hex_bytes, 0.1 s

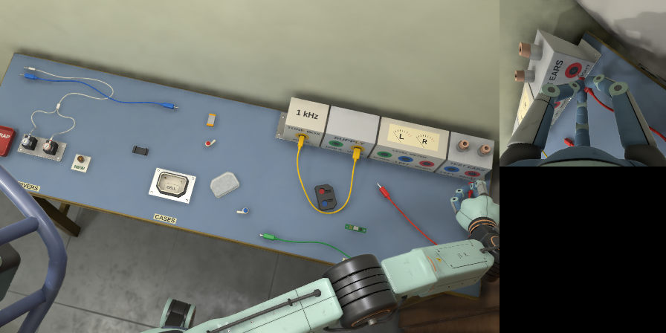R 537 1264 387, 19 62 76, -14 78 -61, 2, tips 0 -4 145, 11 5 146, -10 4 146. Base. Camera 1323, 1 94 33, 100 -1 0

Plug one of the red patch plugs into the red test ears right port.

800800800800800800D8B80080080080080080080D801800800800800
